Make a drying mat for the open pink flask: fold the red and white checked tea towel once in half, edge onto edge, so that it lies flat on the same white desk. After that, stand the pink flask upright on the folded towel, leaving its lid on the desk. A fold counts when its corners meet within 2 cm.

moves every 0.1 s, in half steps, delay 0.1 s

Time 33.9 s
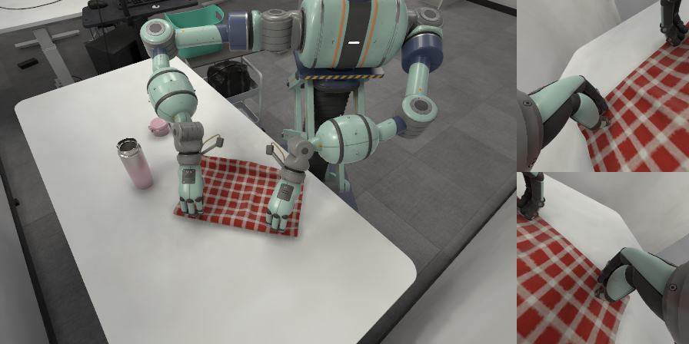C550 R459678368501600499503499400013t515533625i521561626m504560625r487561622e426603468 L514677358500600499538501593013t515467625i521439625m504439625r487439622e602621409

R513472509500484500500 L491458549501512497500
R519466511500478500500 L487446567500516496500e505472493
R523468511500474500500 L482448583500518496500
R527476509500474500500 L478462594501520497500
R529488508500474500500 L475480602501520497500
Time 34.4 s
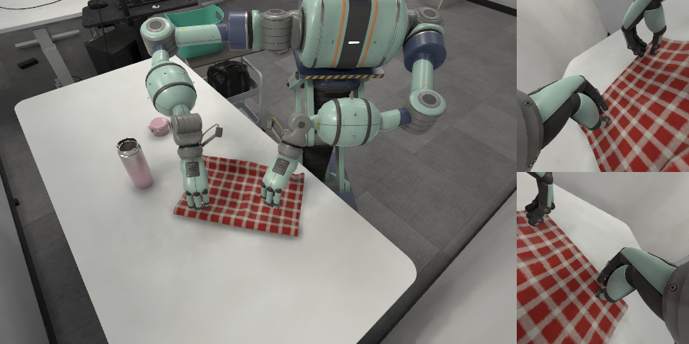C550 R464672369501600499520499402013t515533625i521561626m504560625r487561622e426603470 L511667374502600498549501587013t515467625i521439625m504439625r487439622e604615407

R530494505500474500500 L475490605501520497500
R530498507499474498500 L472496608501520497500e480502505
R530498507499474498500 L471496607501518497500e472498507
R530500507500472500500 L471496607500518496500
R530500507500472500500 L475500600500518496500
